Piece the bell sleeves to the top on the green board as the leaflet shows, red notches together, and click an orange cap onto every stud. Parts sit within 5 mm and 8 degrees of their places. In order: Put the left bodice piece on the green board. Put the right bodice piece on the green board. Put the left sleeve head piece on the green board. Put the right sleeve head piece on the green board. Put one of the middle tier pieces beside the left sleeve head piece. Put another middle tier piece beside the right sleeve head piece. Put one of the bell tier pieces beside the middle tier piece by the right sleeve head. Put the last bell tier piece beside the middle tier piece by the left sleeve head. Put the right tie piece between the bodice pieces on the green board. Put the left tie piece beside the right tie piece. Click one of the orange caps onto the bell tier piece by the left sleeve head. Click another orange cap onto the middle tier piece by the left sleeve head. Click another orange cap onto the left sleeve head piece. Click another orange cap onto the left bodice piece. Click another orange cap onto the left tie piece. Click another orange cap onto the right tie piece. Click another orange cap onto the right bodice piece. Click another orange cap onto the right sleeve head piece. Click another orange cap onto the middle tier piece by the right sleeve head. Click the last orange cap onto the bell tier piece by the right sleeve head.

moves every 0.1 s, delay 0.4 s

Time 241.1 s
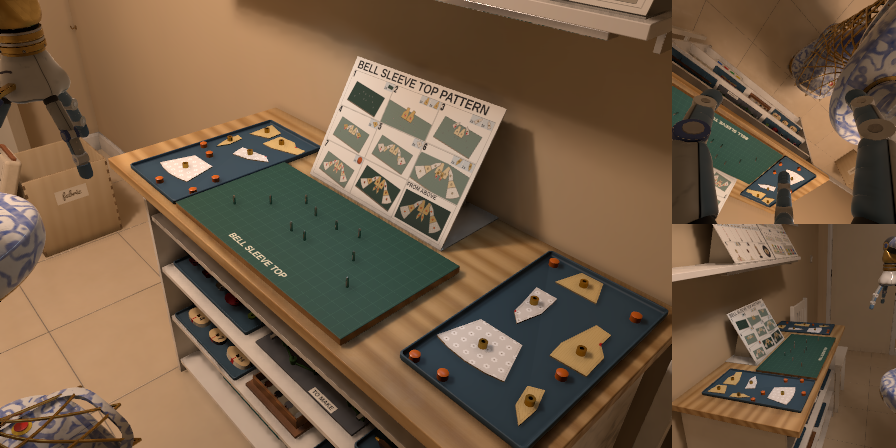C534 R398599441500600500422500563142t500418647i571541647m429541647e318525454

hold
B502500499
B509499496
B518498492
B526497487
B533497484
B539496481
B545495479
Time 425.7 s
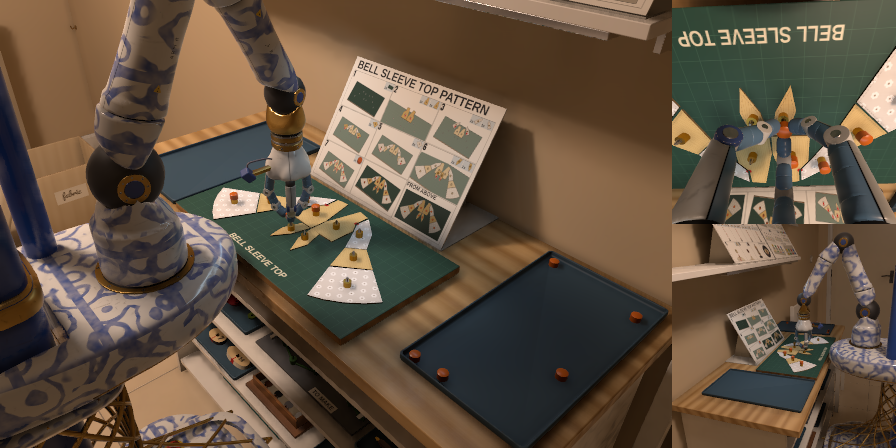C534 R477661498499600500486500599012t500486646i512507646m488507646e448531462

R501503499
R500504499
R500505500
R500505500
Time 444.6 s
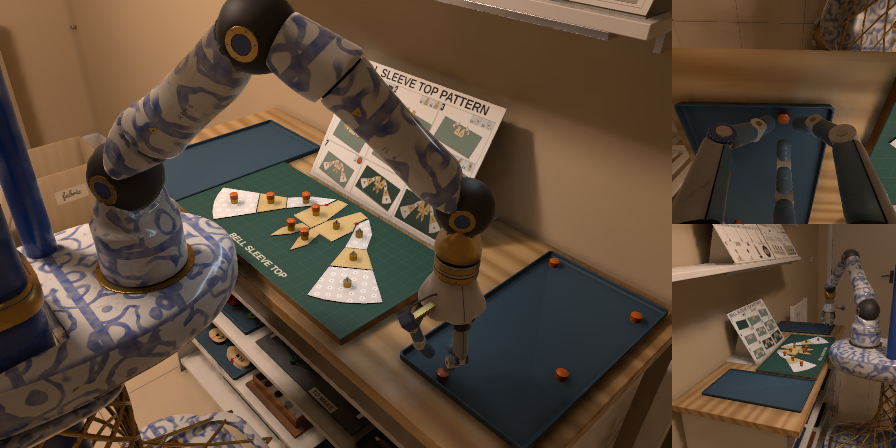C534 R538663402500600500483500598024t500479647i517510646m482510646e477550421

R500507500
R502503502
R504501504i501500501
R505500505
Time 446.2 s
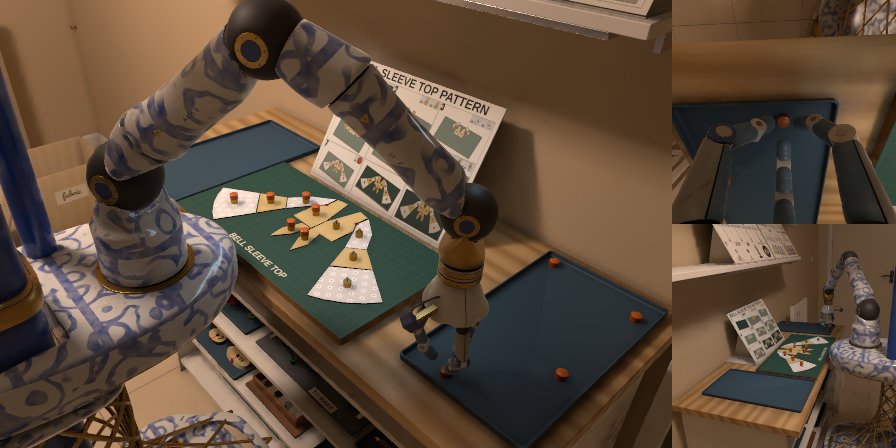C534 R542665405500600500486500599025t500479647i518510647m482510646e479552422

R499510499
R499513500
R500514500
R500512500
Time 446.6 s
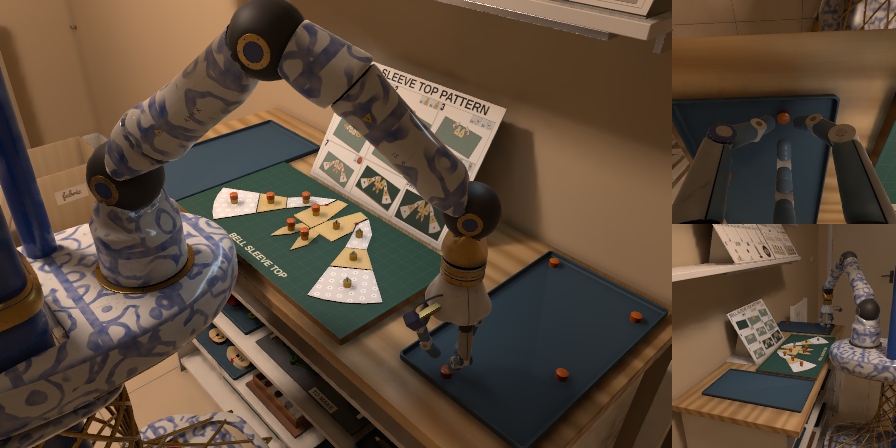C534 R542665405500600500486500599025t500479647i518510647m482510646e480552422

R500509500
R500507500
hold
hold
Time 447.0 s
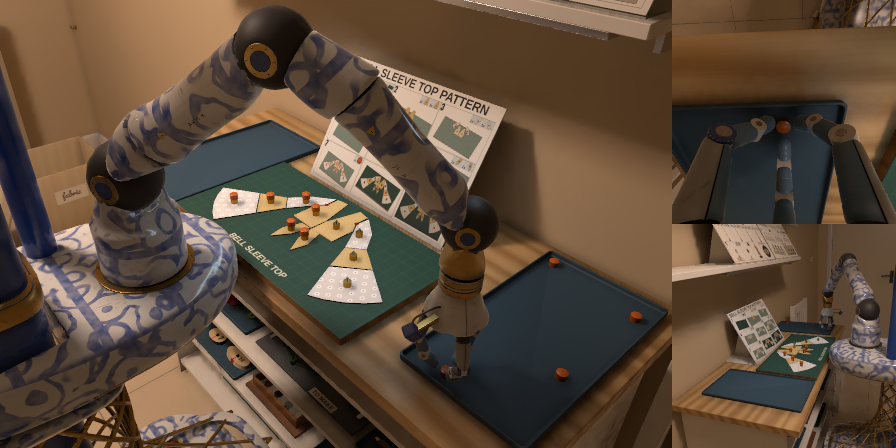C534 R542671405500600500486500599025t500479647i518510647m482510646e482555421

Rt500503500i498499500m502499500
Rt500505500i496497500m504498500
Rt500505500
Rt500505500i496498500m504498500
Rt500505500i496498500m504498500
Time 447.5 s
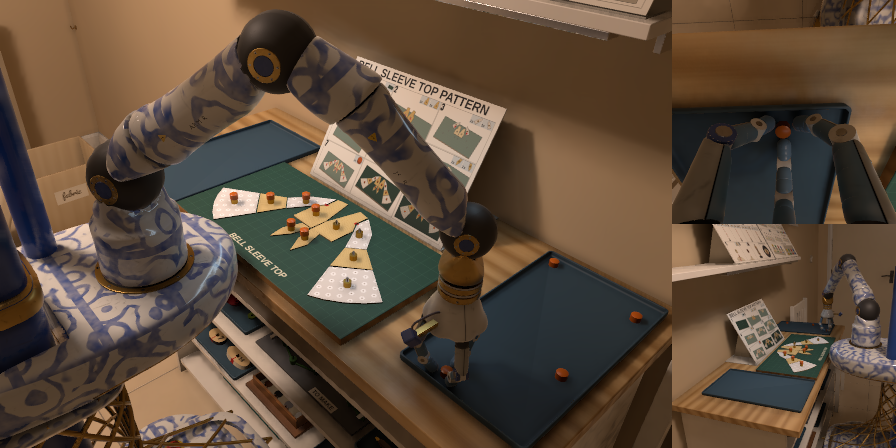C534 R542672405500600500486500599024t500480647i517510647m483510646e483556421

R500502500t500501500i499500500m500499500
Rt500506497i492495496m507495496
Rt500511493i485491490m515491490
R500501500t500515491i480488487m520489487
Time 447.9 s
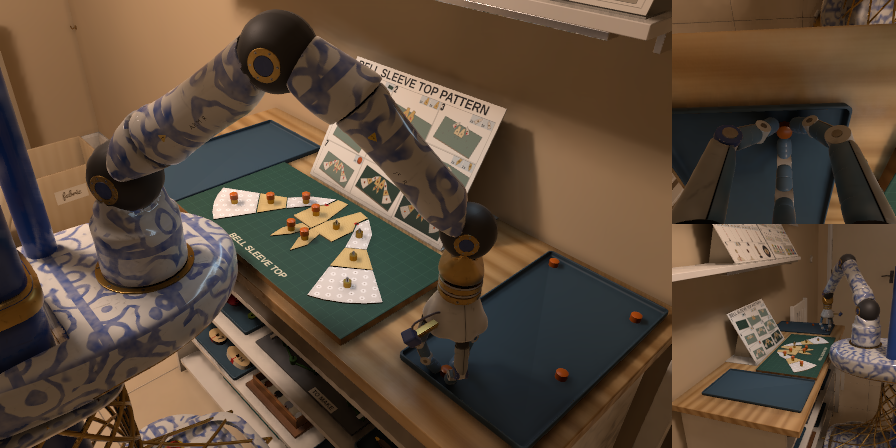C534 R542672405500600500486500599015t500485647i514508647m486508647e483556421

R500497500m519490488
R500490500t500514493i482489489
R500480500
R499472502
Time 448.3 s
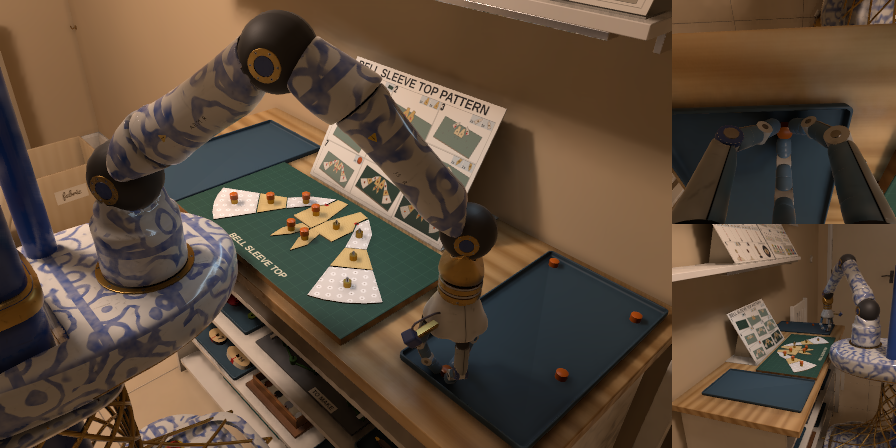C534 R542672405500600500486500599012t500487646i512507645m487507645e483556421

R495469509
R491471519
R485479534500499500500
R480489547
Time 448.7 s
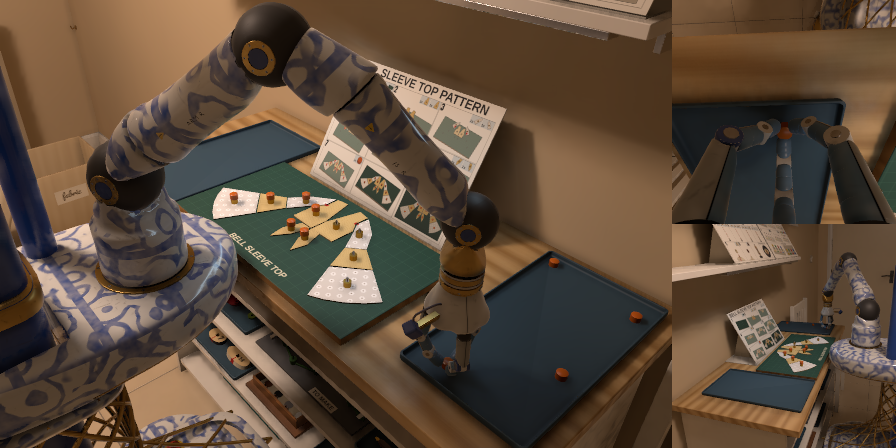C534 R542667405500600500486500599012t500487646i512507646m487507645e481554421

R476496555500499500500
R474499558
R472500561501499501500
R473500561501498501500
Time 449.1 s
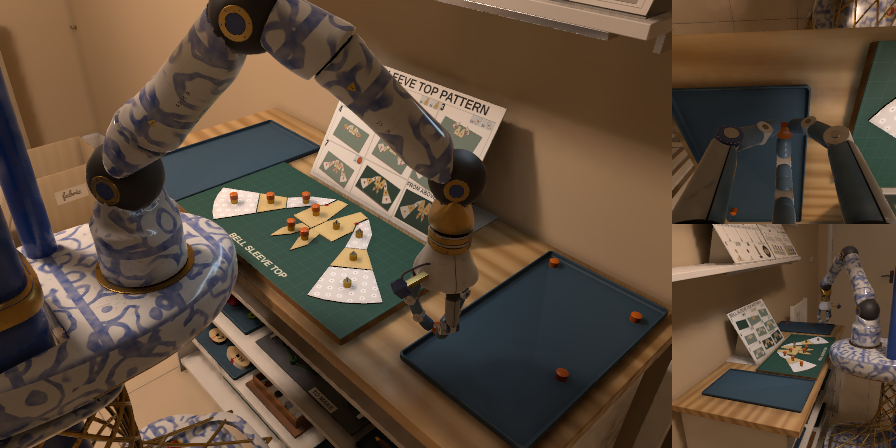C534 R536656418501600499485501599012t500487646i512507646m487507645e472544429

R473500561
R473500560
R473500560501499501500
R474500560501498500500
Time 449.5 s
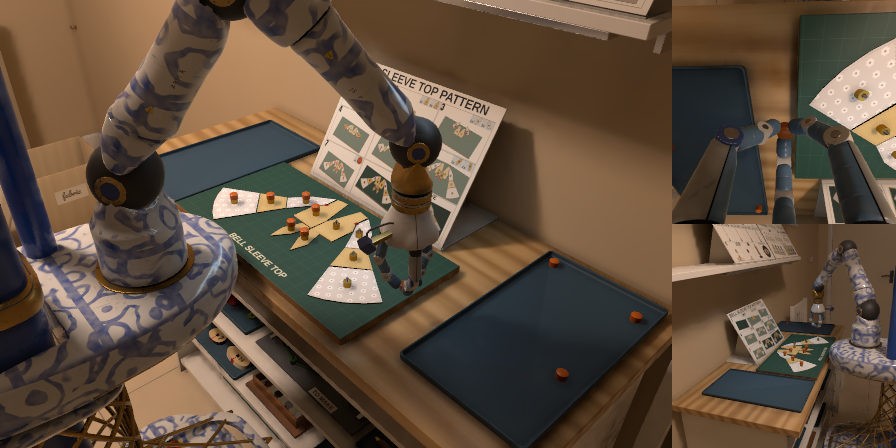C534 R527656439501600500484501599012t500487646i512507646m487507645e467539437

R474500560
R473500560500498501500
R474502558
R476504553501499500500
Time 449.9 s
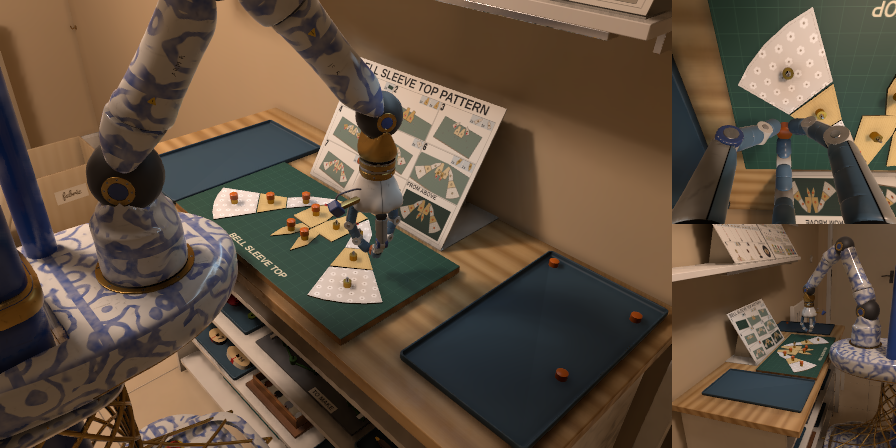C534 R516656465500600500482501598012t500487646i512507646m487507645e461535447

R481508541501499500500m519491489
R487511528
R494511515
R498507506
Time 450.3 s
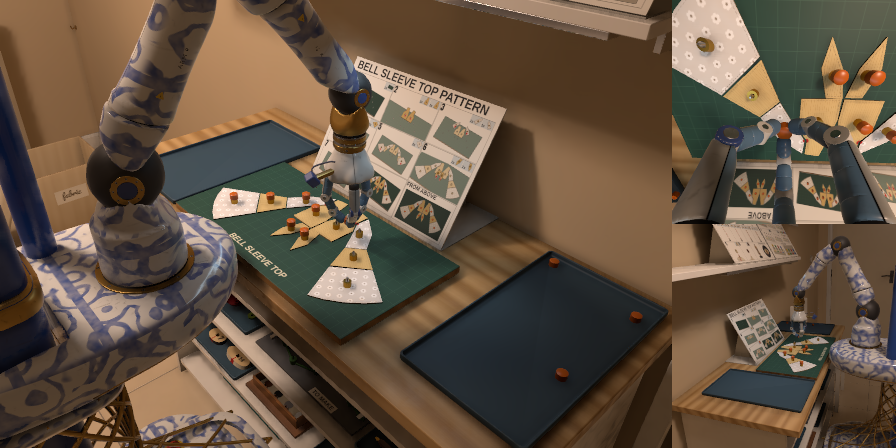C534 R505657489500600499480501598012t500487646i512507646m487507645e458534457

hold
hold
hold
hold
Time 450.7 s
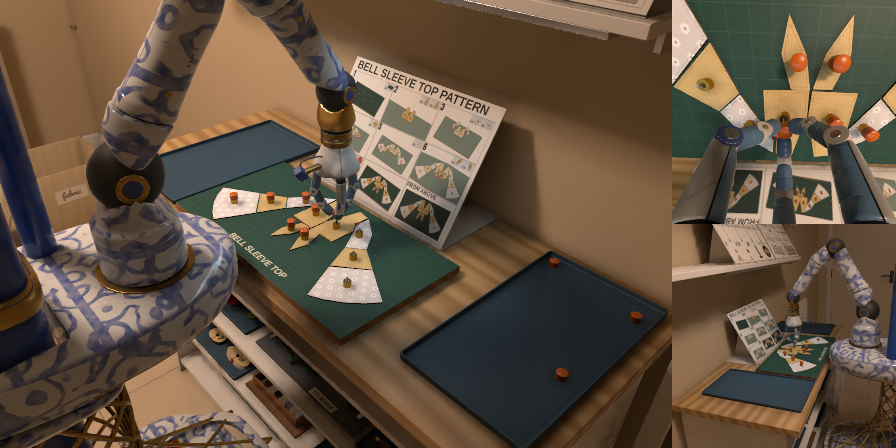C534 R500661499500600499480501598012t500487646i512507646m488507645e459536464

R500501499
R500502498
R501503498
R501504499
R500505500
R499505500
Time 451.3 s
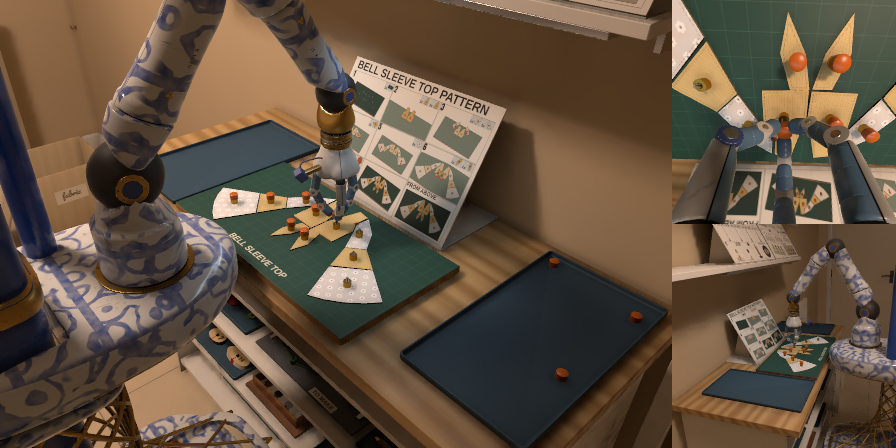C534 R500661499500600500480500598012t500487646i512507646m488507645e460537464

R500505500
R500505500
R500505500
R500506500
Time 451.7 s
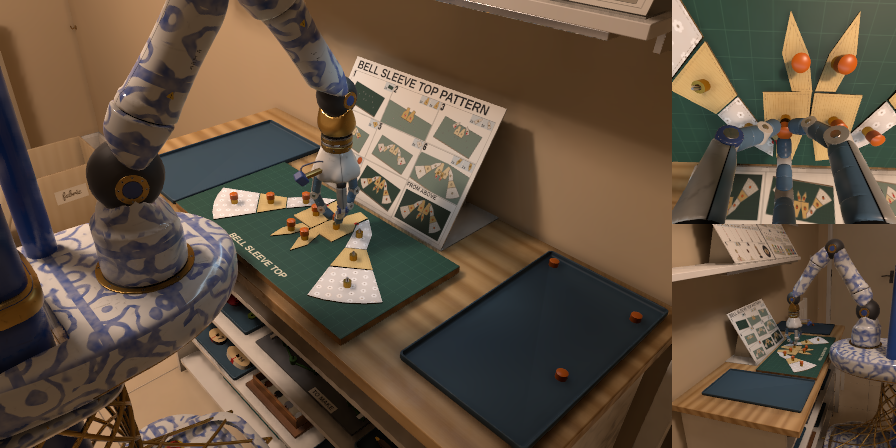C534 R500663499500600500480500598012t500487646i512507646m488507645e461538465

R500505500
R500506500
R500506499i481490488m518492490
R500504499
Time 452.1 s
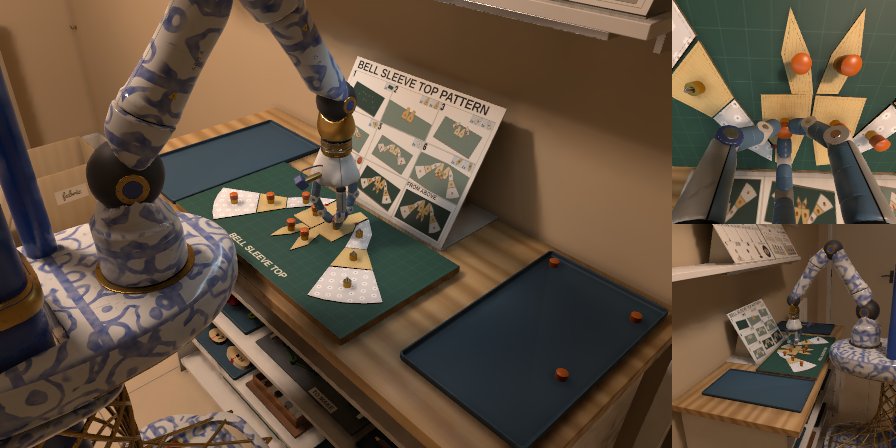C534 R500665499500600500480500598012t500487646i513507646m488507645e462539465

R500501499
R500498499
R500496500
R500494500
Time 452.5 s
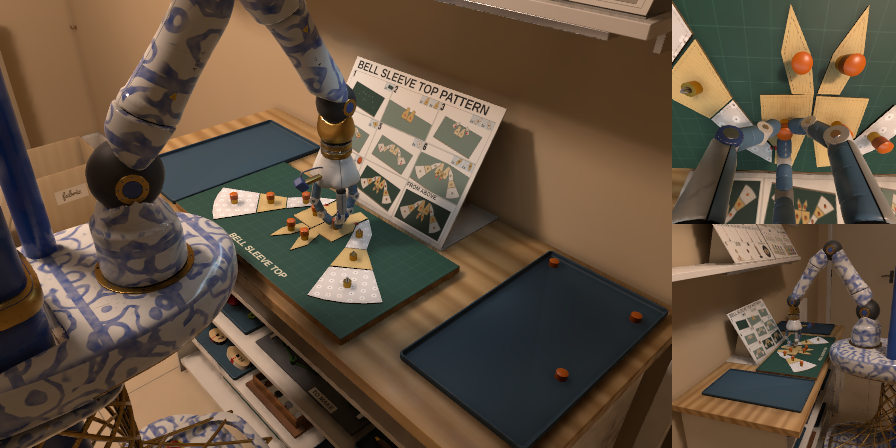C534 R500666499500600500480500598011t500488645i512507645m488507645e462539466

hold
hold
hold
R500497500t500507497i490494495m510495495
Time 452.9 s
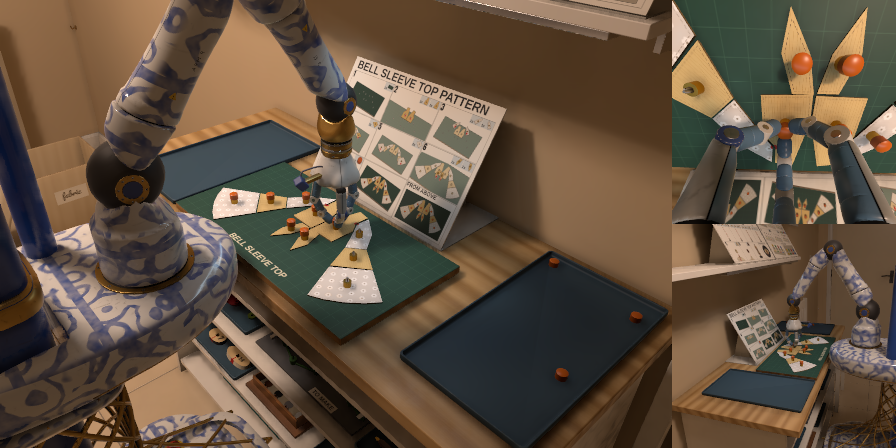C534 R500665499500600500480500598012t500487646i513507646m488508645e462539465

R500498500t500500499i499500500m500499500
Rt500499500i501500500m499500500
R500496499t500499500i501501500m499501500
R500493499t500498500i501501499m499501499
R499490500i502501499m498502499
R499484500t500494500i504502500m495502500
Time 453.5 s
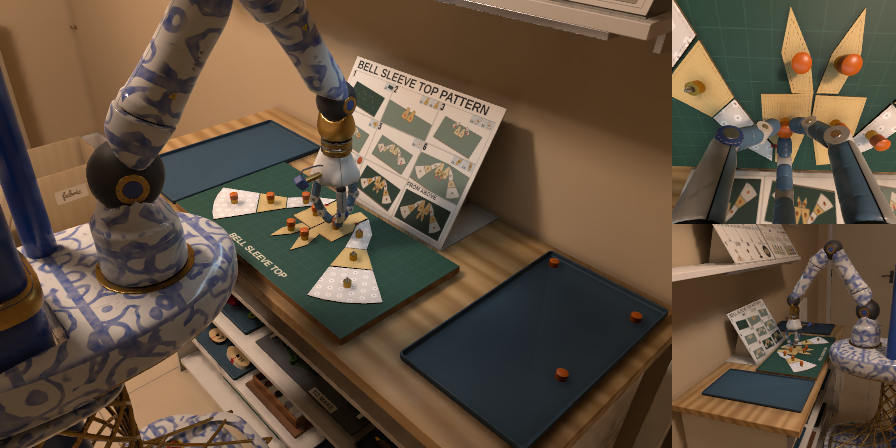C534 R500665499500600500480500598014t500486646i514508647m487508646e462538465

R499479500t500494500
R500481500
R500489500i502501500
Ri501501500
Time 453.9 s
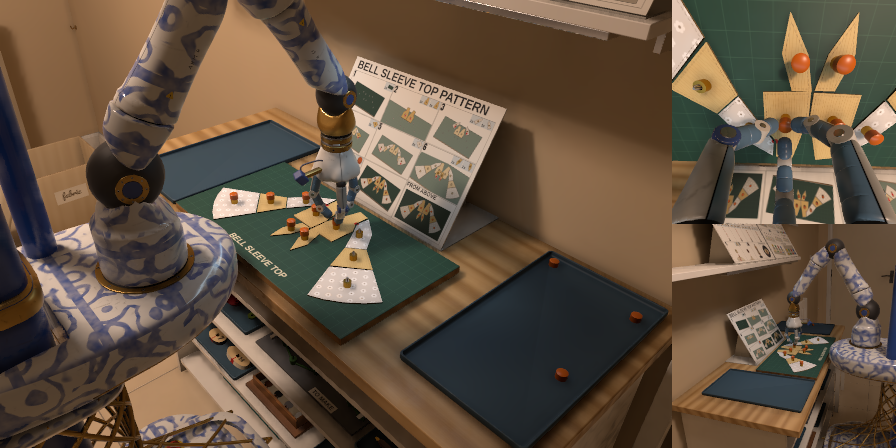C534 R500661499500600500480500598019t500484646i516509646m485510645e460537464

Rm499500500
hold
hold
hold
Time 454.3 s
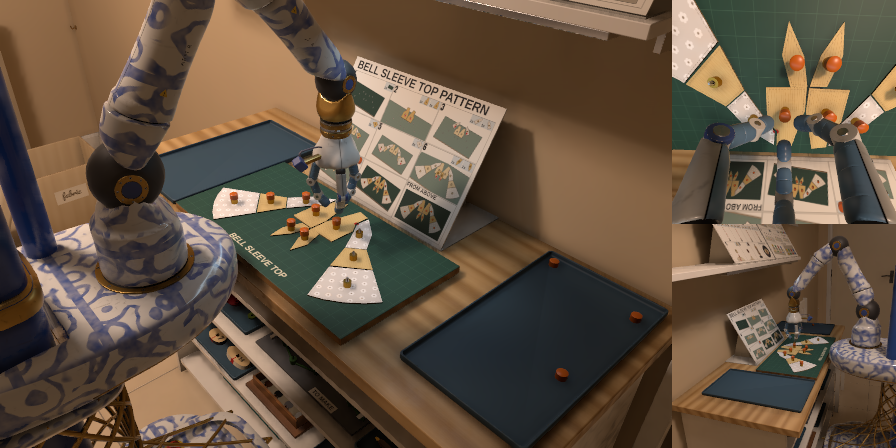C534 R500655499500600500480500598028t500478646i519511646m481511646e456534462

B500498500
B500493500
B500485500
R501499499 B500476500
B500469500
B500462500
B499456500
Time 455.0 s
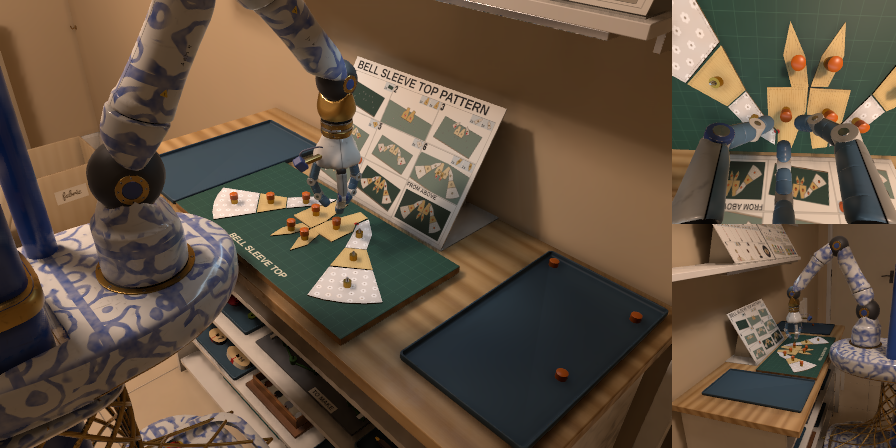C534 R501655498500600500480500598028t500478646i519511646m481511646e457534461

R500500500 B499449500
B500445500
B500442500
B500441500
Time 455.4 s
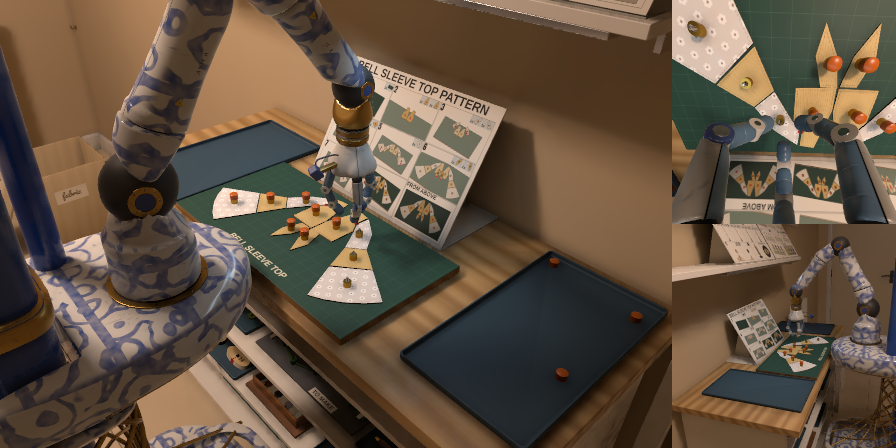C534 R509655489500600500480500598028t500478646i519511646m481511646e464534452

B499438500
B499438499
B500439499
B500443500
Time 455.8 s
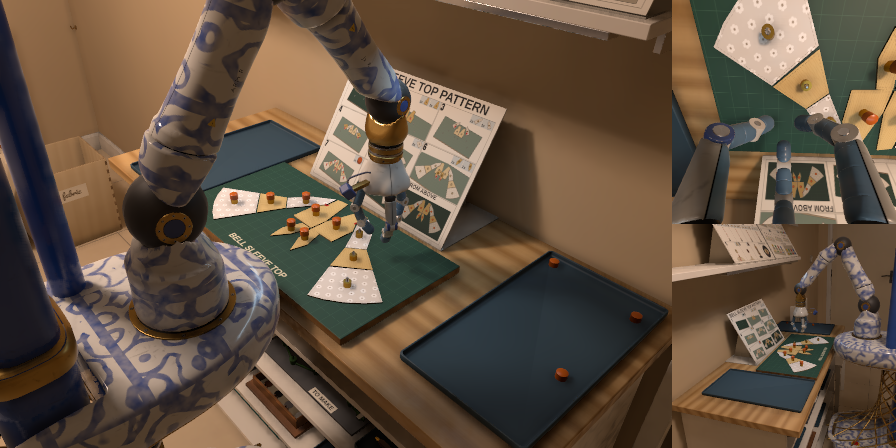C534 R523655472500600500480500598028t500478646i519511646m481511646e479534434

B500446500
B499450500
B500456500
B500463500
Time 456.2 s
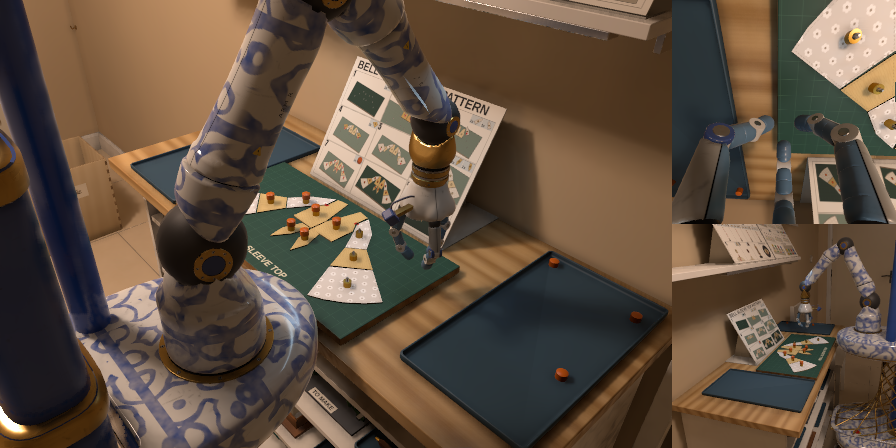C534 R541655449500600500480500598028t500478646i519511646m481511646e498534410

B500470500
B500477500
B500485500
hold
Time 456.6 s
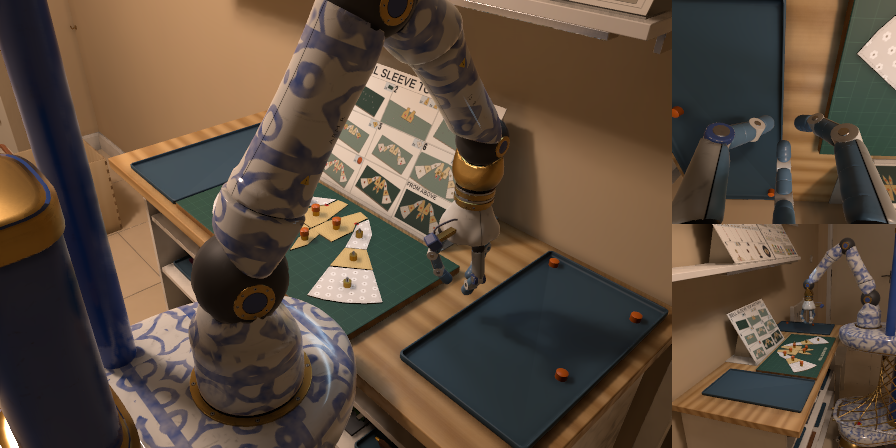C534 R553655434500600500480500598028t500478646i519511646m481511646e510534396

hold
hold
hold
hold
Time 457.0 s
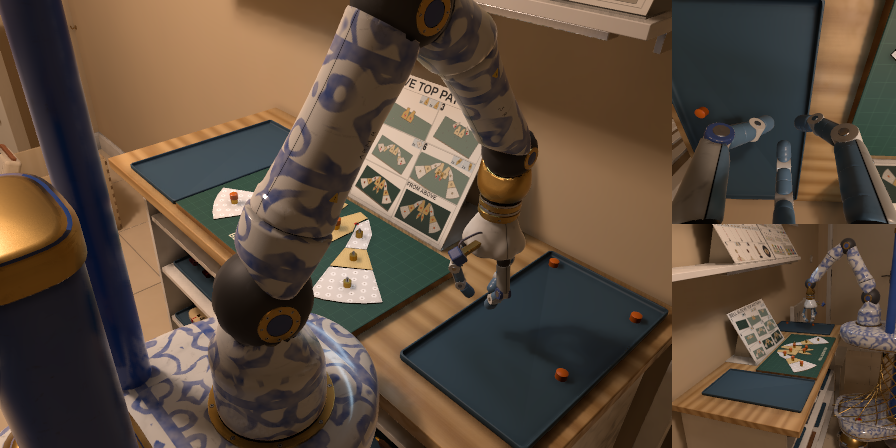C534 R559655428500600500480500598028t500478646i519511646m481511646e515534390

hold
R502500498
R506500494500501500500
R515500486500502500500
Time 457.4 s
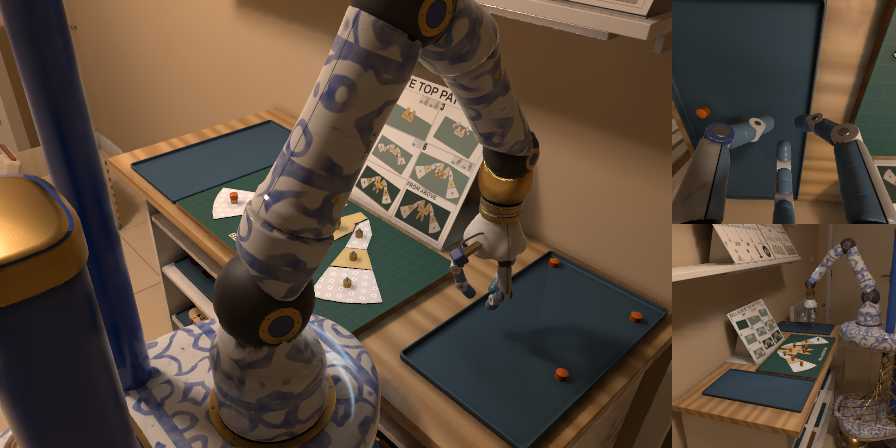C534 R559655428500600500480500598028t500478646i519511646m481511646e515534391

R524499478500504500500
R534500468500505500500
R540501463500506500500
R541504461500506500500
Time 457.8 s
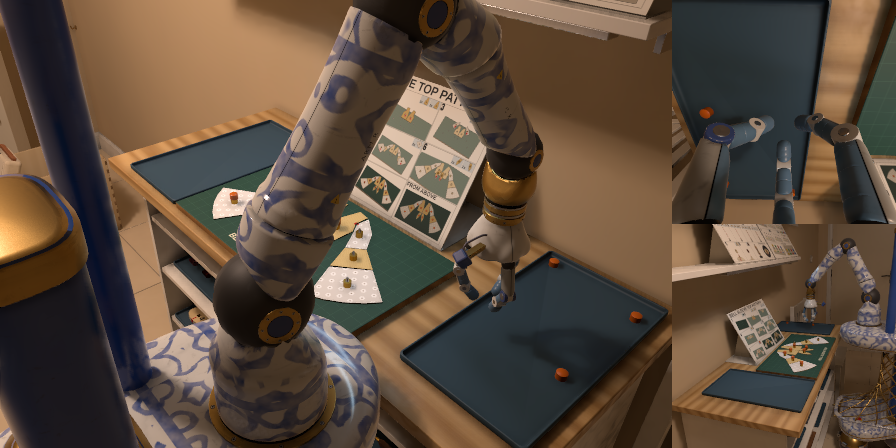C534 R561655426500600500481500598028t500478646i519511646m481511646e515534390

R537508465499506500500
R528512474499504499500
R519514483500503499500
R509511492
